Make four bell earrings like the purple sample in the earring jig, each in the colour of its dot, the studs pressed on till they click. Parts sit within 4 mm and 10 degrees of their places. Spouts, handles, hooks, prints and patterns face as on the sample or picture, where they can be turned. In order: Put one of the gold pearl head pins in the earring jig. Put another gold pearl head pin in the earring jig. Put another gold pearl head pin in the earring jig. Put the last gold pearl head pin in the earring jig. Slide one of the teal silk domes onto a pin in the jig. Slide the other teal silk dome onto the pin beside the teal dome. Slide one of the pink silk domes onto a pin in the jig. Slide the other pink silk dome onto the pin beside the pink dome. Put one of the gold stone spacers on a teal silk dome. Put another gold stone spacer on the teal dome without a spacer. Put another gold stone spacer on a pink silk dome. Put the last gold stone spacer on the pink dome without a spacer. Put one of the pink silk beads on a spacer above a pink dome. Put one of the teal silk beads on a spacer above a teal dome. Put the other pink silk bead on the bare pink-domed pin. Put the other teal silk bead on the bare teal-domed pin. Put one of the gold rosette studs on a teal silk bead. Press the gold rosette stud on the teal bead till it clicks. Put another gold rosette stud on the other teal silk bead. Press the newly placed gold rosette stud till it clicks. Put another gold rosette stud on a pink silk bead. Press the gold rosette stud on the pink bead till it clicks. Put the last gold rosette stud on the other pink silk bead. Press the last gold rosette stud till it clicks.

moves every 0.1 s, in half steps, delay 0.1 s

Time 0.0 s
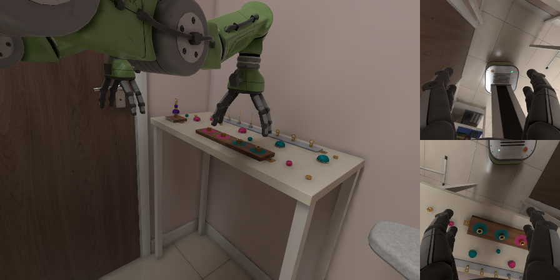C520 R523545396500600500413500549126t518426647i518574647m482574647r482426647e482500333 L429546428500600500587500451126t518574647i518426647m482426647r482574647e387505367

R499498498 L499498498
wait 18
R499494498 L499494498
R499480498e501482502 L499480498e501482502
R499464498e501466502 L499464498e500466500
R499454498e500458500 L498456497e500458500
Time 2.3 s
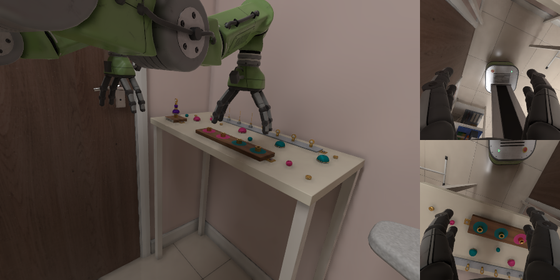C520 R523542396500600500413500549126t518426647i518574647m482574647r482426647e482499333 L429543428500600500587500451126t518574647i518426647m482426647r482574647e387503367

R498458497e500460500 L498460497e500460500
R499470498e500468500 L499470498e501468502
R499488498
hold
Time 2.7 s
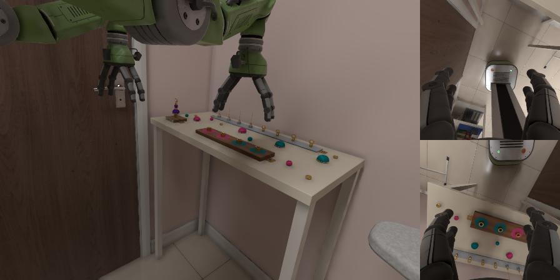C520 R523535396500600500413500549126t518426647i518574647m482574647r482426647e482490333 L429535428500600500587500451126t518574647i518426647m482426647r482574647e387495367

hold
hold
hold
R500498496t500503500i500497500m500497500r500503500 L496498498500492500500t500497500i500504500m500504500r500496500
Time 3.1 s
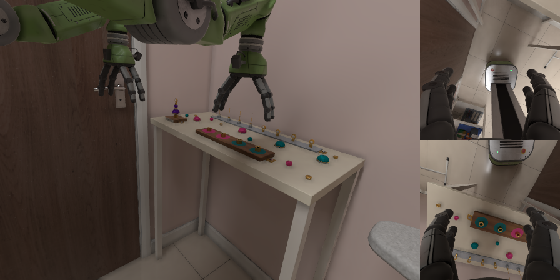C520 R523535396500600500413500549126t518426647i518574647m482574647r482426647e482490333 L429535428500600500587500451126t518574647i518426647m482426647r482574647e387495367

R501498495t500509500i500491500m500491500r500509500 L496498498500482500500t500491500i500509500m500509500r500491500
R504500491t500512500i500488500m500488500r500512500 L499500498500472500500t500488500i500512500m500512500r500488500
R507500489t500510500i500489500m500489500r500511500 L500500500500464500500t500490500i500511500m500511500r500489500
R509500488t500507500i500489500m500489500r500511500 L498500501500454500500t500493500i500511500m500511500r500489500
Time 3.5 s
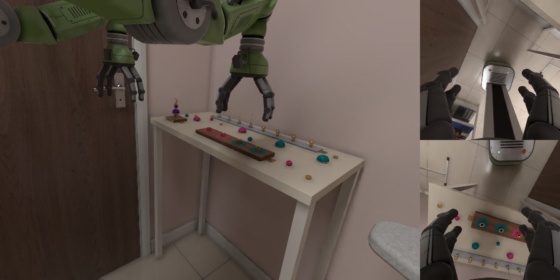C520 R524535395500600500413500549110t518437647i518563647m482563647r482437647e482490332 L429536428500600500594500465110t518563647i518437647m482437647r482563647e387495367

R512500484t500505500i500489500m500489500r500511500 L497500499500446500500t500494500i500511500m500511500r500489500
R512500481t500505500i500489500m500489500r500511500 L496500498502440499500t500495500i500511500m500511500r500489500
R512500481t500506500i500489500m500489500r500511500 L496502498503436501500t500494500i500511500m500511500r500489500e500506500
R512502481t500507499i500489495m500489495r500511495 L497500499500434500500t500493500i500511495m500511495r500489495
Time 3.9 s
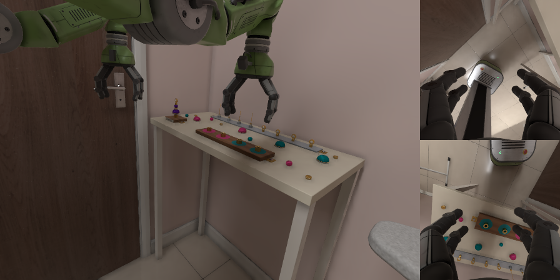C520 R527536392500600500413500549090t518444647i518550647m482550647r482450647e482490331 L428536429500600500600500506090t518555647i518450647m482450647r482550647e387498368

R514502480t500508500i500489491m500489491r500511491 L497500499500432500500t500492499i500511490m500511490r500489490e502500503
R514502480t500509499i500488485m500488485r500512485 L498502501500432500500t500491499i500512485m500512485r500488485e501498502
R515500482t500509495i500489488m500489488r500511488 L497502499500432500500t500491495i500511488m500511488r500489488e500496500
R513502483t500509492i500490493m500490493r500510493 L496502500500432500500t500491492i500511493m500511493r500489493
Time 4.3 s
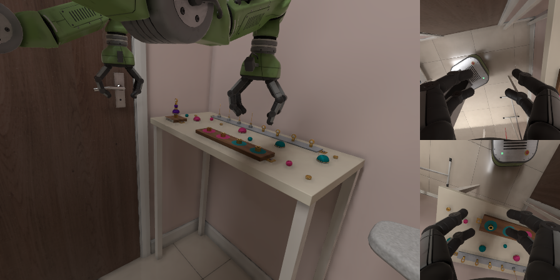C520 R530536388500600500413500549063t518455646i518534635m482534635r482466635e483490329 L428536429500600500584500553063t518545646i518466635m482466635r482534635e388498368

R512502481t500509489i500490498m500490498r500510498e504512495 L496502500500432500500t500491489i500510498m500510498r500490498e500502500
R514500480t500512488i500494499m500494499r500506499 L497500499500432500500t500488489i500505500m500505500r500495500
R514500480t500510492i500495499m500495499r500505499 L496500498500432500500t500490492i500504500m500504500r500496500e500500500
R512500481t500508496 L497500499502434499500t500492496e500498500
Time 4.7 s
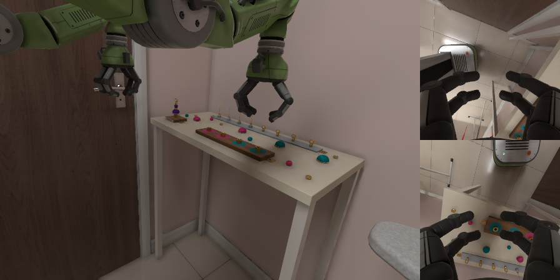C520 R533537384500600500413500549039t518469633i518524631m482524631r482476631e483492328 L427537429500600500548500588039t518531633i518476631m482476631r482524631e387498368

R512502481t500506499 L497502499500432500500t500493499i500502500m500502500r500498500e499496498
R514502480t500505500 L497502499500432500500t500497498i500508497m500508497r500492497
R514502480t500504500 L497502499500432500500t500499500i500501500m500501500r500499500
R512502481 L496502500500434500500t500499499i500503499m500503499r500497499
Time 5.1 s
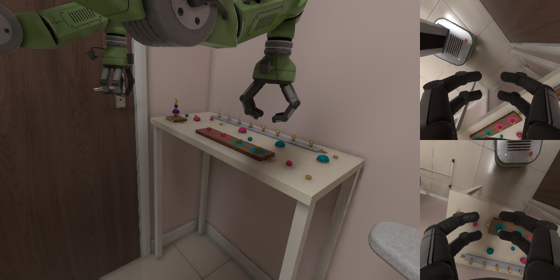C520 R536537380500600500413500549030t518477631i518522630m482522630r482478630e484491326 L427537429500600500499500600027t518524630i518481630m482481630r482519630e387498368

R513500483 L496500500500434500500t500498501i500497501m500497501r500503501
R515500482 L497502499500432500500
R512500481 L497502499500432500500
R512502481 L497500499500436500500
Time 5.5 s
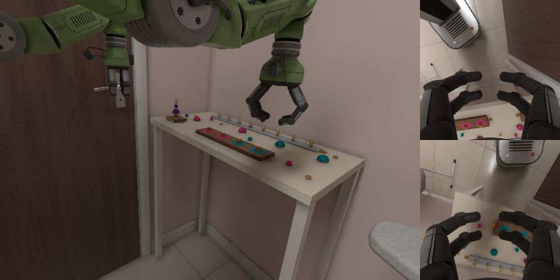C520 R540538377500600500413500549028t518478631i518522630m482522630r482478630e484491325 L427538430500600500451500587027t518522631i518479630m482479630r482521630e388502368

R512500484 L497500499500442500500
R508500486 L497502499500452500500
R507500489 L497500499500460500500
R506500490 L497500499500470500500
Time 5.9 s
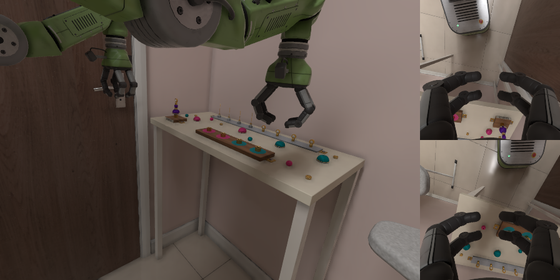C520 R542538374500600500413500549028t518478631i518522630m482522630r482478630e485492324 L426538430500600500420500560028t518522631i518478630m482478630r482522630e388504369

R503500494 L497500499500478500500
L497500499502488499500
R499498498
hold
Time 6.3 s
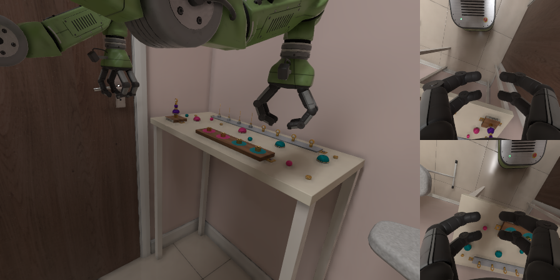C520 R543539373500600500413500549028t518478631i518522630m482522630r482478630e485492324 L426539430500600500413500549028t518522631i518478630m482478630r482522630e388504369

L499498498
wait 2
R498498497
L496498498
R496498498
hold
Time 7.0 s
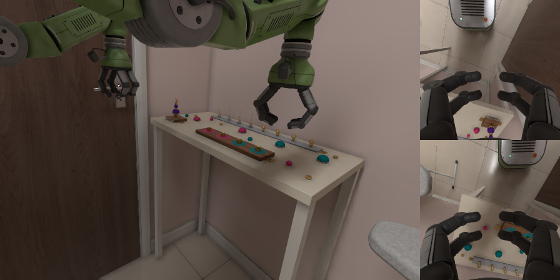C520 R543538373500600500413500549028t518478631i518522630m482522630r482478630e485492324 L426538430500600500413500549028t518522631i518478630m482478630r482522630e388504369

hold
hold
B502500498
B508502494
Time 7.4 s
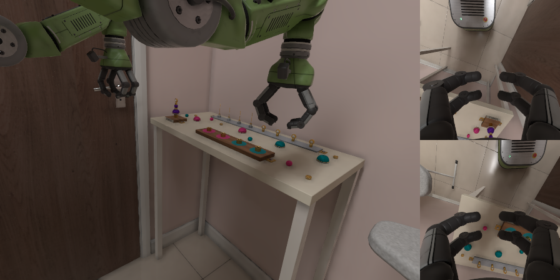C520 R543538373500600500413500549028t518478631i518522630m482522630r482478630e485492324 L426538430500600500413500549028t518522631i518478630m482478630r482522630e388504369

B518504487
B528506479
L502504508498500501500 B536507473
B543509468
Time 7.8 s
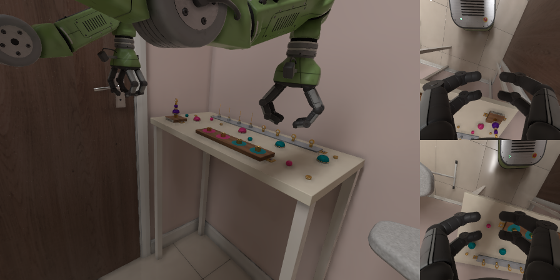C520 R547538374500600501415500553028t518478631i518522630m482522630r482478630e487492328 L434538436500600501415500553028t518522631i518478630m482478630r482522630e392504376

B548510464
B552510460
B554510459
B555510459
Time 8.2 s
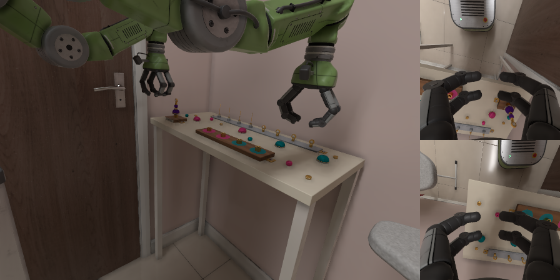C520 R561538380500600500422500562028t518478631i518522630m482522630r482478630e495492339 L455539455500600500422500562028t518522631i518478630m482478630r482522630e405504398

B554510459
B551509461
B546509464
B541508469
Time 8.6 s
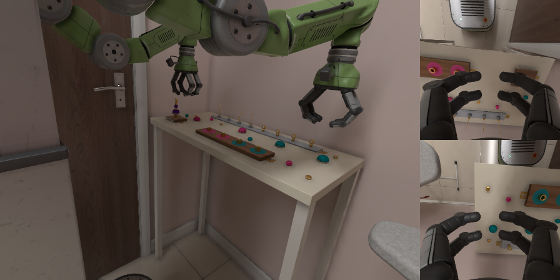C520 R576538384500600500430500571028t518478631i518522630m482522630r482478630e505492351 L480539471500600500430500571028t518522631i518478630m482478630r482522630e424504420

B534507474
B526505481
B516503487
B507501495
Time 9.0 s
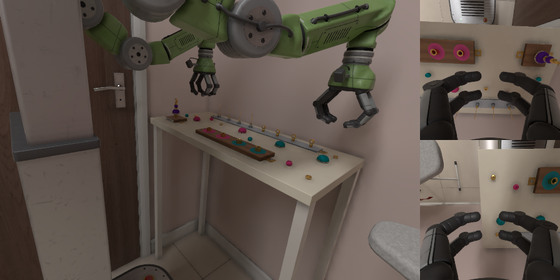C520 R585539385500600500435500576028t518478631i518522630m482522630r482478630e513492358 L495539479500600500435500576028t518522631i518478630m482478630r482522630e437504433

hold
hold
hold
hold
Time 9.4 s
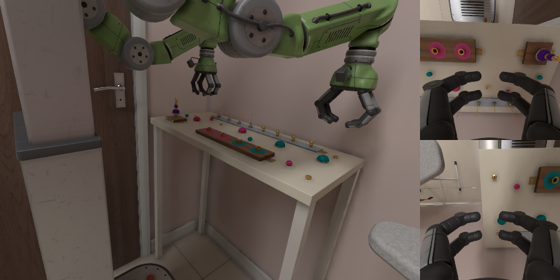C520 R585538384500600500435500576028t518478631i518522630m482522630r482478630e514492359 L495538478500600500435500576028t518522631i518478630m482478630r482522630e438504435

hold
hold
hold
hold
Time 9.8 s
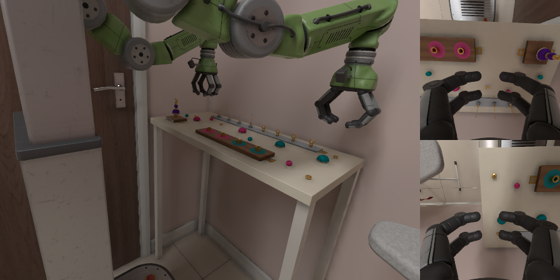C520 R586539385500600500435500576028t518478631i518522630m482522630r482478630e514492359 L496539479500600500435500576028t518522631i518478630m482478630r482522630e439504435

hold
L499496503
L504494511
L512498528
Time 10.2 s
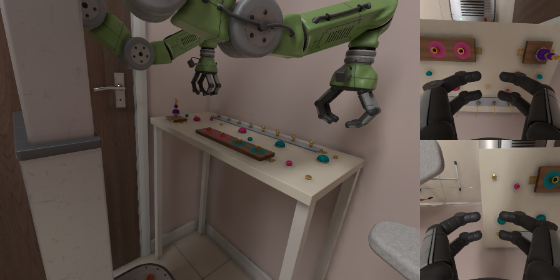C520 R585538384500600500435500576028t518478631i518522630m482522630r482478630e514492359 L496538479500600500435500576028t518522631i518478630m482478630r482522630e439504435

L519504545t500496499i500502500m500502500r500498500e526490529
L526512561t500494499i500505500m500505500r500495500e535486540
L531518574t500495500e541486548
L533524580t500497500i500505500m500505500r500495500e544490553
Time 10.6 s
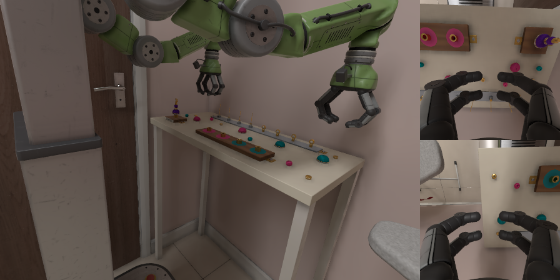C520 R585538385500600500435500576028t518478631i518522630m482522630r482478630e514491359 L501540490499600500435500576020t518518630i518481630m482481630r482519630e445501441

L536524581t500498500i500504500m500504500r500496500
L536524581t500502500i500501500m500501500r500499500
L537524583t500497498i500506497m500506497r500494497
L536524581501502497500t500499500i500501500m500501500r500499500
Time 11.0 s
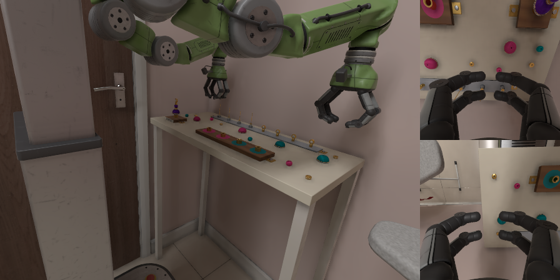C520 R585538385500600500435500576028t518478631i518522630m482522630r482478630e514492359 L509545507499600499435500576016t518517630i518485630m482485630r482515630e455499453

L534524579t500498500i500504499m500504499r500496499
L531522574t500495497i500509496m500509496r500491496
L527518563t500500501i500498501m500498501r500502501
L519512545
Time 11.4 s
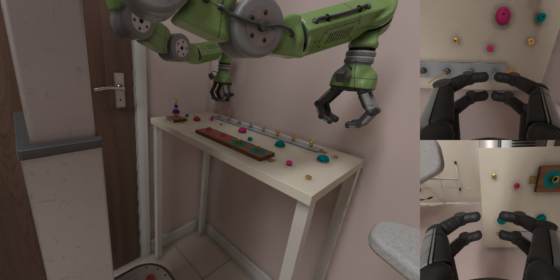C520 R585538385500600500435500576028t518478631i518522630m482522630r482478630e514492359 L517551524499600498436501577004t518512628i518492627m482492627r482508627e464495466

L511506526503500498500
hold
L498498501
hold
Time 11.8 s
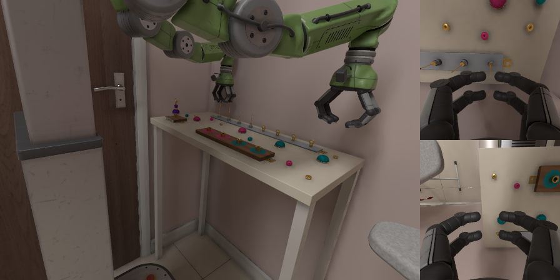C520 R585538385500600500435500576028t518478631i518522630m482522630r482478630e514492359 L519552529500600500436500577013t518514631i518486630m482486630r482514630e468492472

hold
hold
L500512500
L501522502
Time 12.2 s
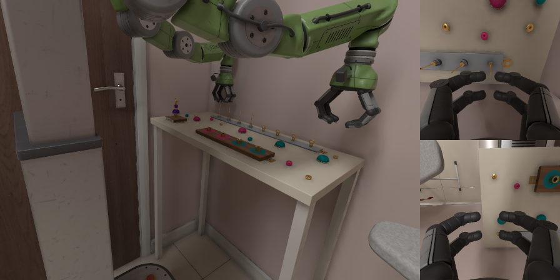C520 R585538385500600500435500576028t518478631i518522630m482522630r482478630e514492359 L519553529500600500436500577013t518514631i518486630m482486630r482514630e467492471

L499526503
L498526501t500497500i500502500m500502500r500498500
L496520498t500495500i500504500m500504500r500496500
L498510497t500495500i500505500m500505500r500495500
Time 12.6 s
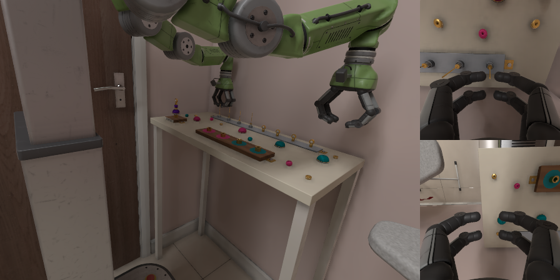C520 R585538385500600500435500576028t518478631i518522630m482522630r482478630e514492359 L519559530500600500436500577010t518513631i518486630m482486630r482514630e468493472

L499504498t500496500i500505500m500505500r500495500
Lt500496500i500505500m500505500r500495500
L497498499i500505500m500505500r500495500
Lt500501500i500501500m500502500r500498500
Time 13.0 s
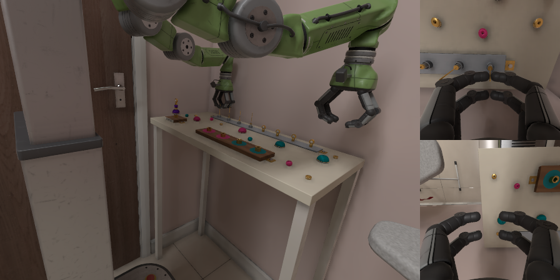C520 R585538385500600500435500576028t518478631i518522630m482522630r482478630e514492359 L519560530500600500436500577000t518508631i518492631m482492630r482508630e468493472

Lt500500499i500501499m500501499r500499499
hold
Lt500497499i500502499m500502499r500498499
Lt500498499
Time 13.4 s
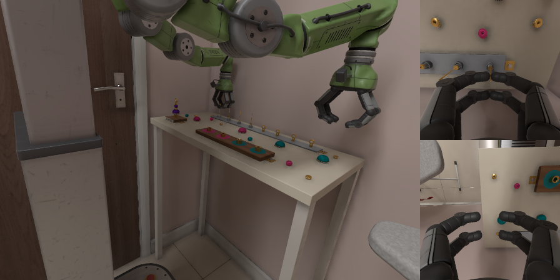C520 R585538385500600500435500576028t518478631i518522630m482522630r482478630e514492359 L519560530500600500436500577000t518508630i518492630m482493630r482507630e468493472

hold
Li500503499
hold
L499490498
L498478497
L498460492
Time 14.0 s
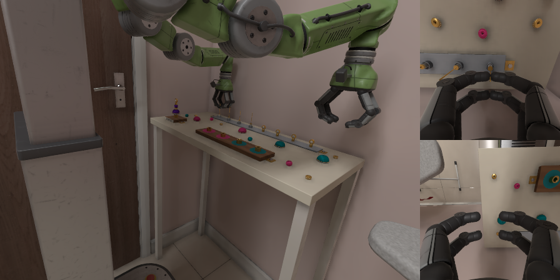C520 R585538385500600500435500576028t518478631i518522630m482522630r482478630e514492359 L519559530500600500436500577000t518508630i518493631m482493630r482507630e468493472

L494450482
L491448461
L486458436
L484472412
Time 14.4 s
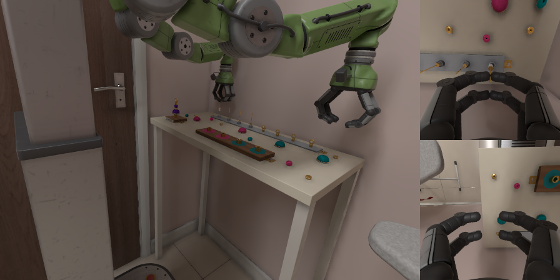C520 R585538385500600500435500576028t518478631i518522630m482522630r482478630e514491359 L519550526500600500436500577000t518508630i518493631m482493630r482507630e466494469

L479486396
L480492389
L479494388
L479496388
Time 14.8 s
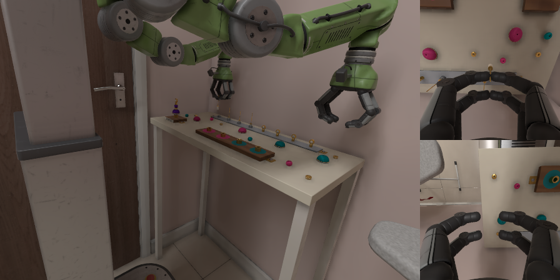C520 R585538385500600500435500576028t518478631i518522630m482522630r482478630e514491359 L515546505501600501436500577000t518508630i518493631m482493630r482507630e458500454

L479496388
L479494388
L477496389
L478500395
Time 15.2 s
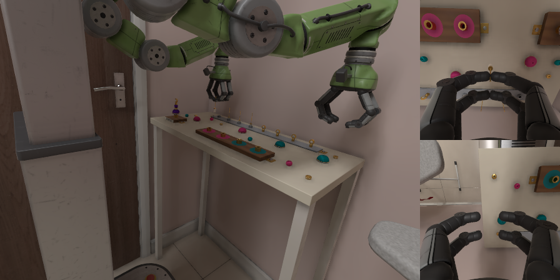C520 R585538385500600500435500576028t518478631i518522630m482522630r482478630e514491359 L510544482501600501436500577000t518508630i518493631m482493630r482507630e448504440

L481504403
Re501502502 L485512423e467498471
L489518446
L493518472
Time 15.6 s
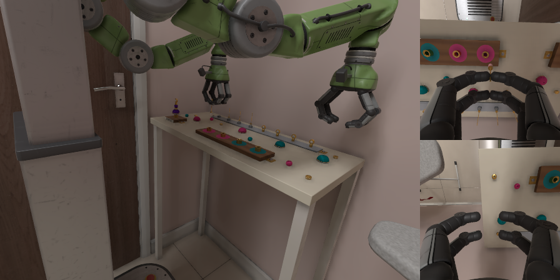C520 R585538384500600500435500576028t518478631i518522630m482522630r482478630e514492359 L507545462500600501436500577000t518508630i518493631m482493630r482507630e439506431

L497516490
L499510498
L497502499
hold
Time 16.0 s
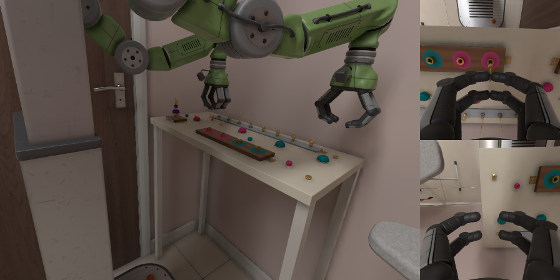C520 R585538385500600500435500576028t518478631i518522630m482522630r482478630e514492359 L506548458500600500436500577000t518508630i518493631m482493630r482507630e437507430

hold
hold
hold
L497510499
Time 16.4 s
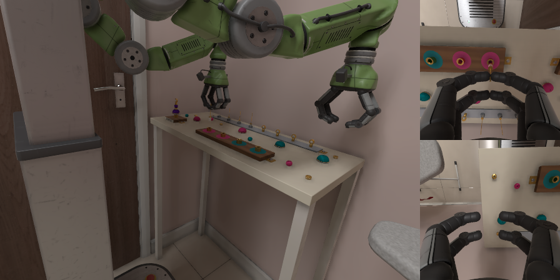C520 R585538385500600500435500576028t518478631i518522630m482522630r482478630e514492359 L506548458500600500436500577000t518508630i518493631m482493630r482507630e437507430

L497520499
L497524499
L497522499
L497520499
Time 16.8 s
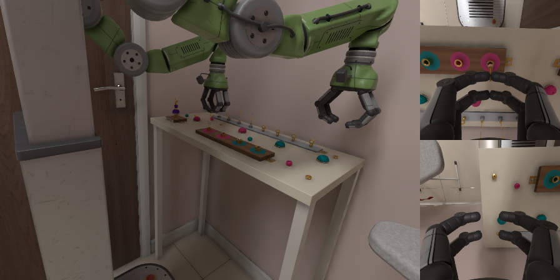C520 R585538385500600500435500576028t518478631i518522630m482522630r482478630e514492359 L506552458500600500436500577000t518508630i518493631m482493630r482507630e437509430

L497518499
L497516499
L497514499
L497510499
